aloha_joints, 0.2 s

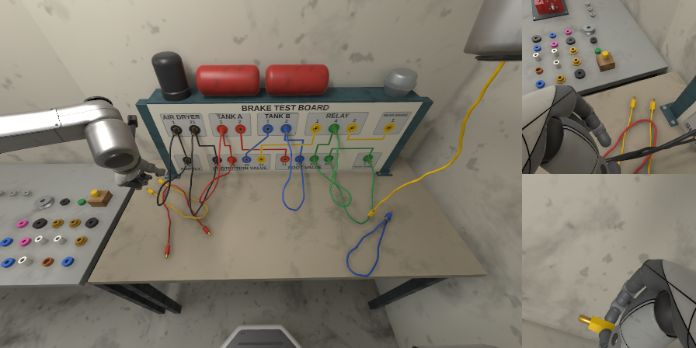R joints 153 84 -130 128 -127 109 28, 525 -445 650, 92 -39 -1, -38 -89 -27, 0, tips 18 40 122, 19 63 123, 7 48 68, -11 47 60. L joints 66 79 -70 119 -117 83 -18, 554 322 243, 43 -35 -83, 1 -92 39, 10, tips 17 -32 122, 18 -70 124, 6 -46 80, -11 -43 71. Torso joints 825. Base. Head -1 47. Camera 134 -1 704, 68 -1 -73, -1 -100 0
[1.159, 1.381, -1.217, 2.082, -2.035, 1.449, -0.317, 0.09, 0.017, -0.032, 0.122, 0.018, -0.070, 0.124, 0.006, -0.046, 0.080, -0.011, -0.043, 0.071, 2.673, 1.466, -2.275, 2.234, -2.210, 1.900, 0.481, 0.00, 0.018, 0.040, 0.122, 0.019, 0.063, 0.123, 0.007, 0.048, 0.068, -0.011, 0.047, 0.060, 0.825, 0.000, 0.000, 0.000, -0.011, 0.821]

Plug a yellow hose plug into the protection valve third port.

[1.159, 1.381, -1.217, 2.082, -2.035, 1.449, -0.317, 0.09, 0.017, -0.033, 0.122, 0.018, -0.069, 0.124, 0.006, -0.047, 0.080, -0.011, -0.043, 0.071, 2.673, 1.466, -2.274, 2.234, -2.209, 1.900, 0.480, 0.00, 0.023, 0.060, 0.112, 0.022, 0.046, 0.114, 0.007, 0.048, 0.068, -0.011, 0.046, 0.060, 0.826, 0.000, 0.000, -0.001, -0.011, 0.821]
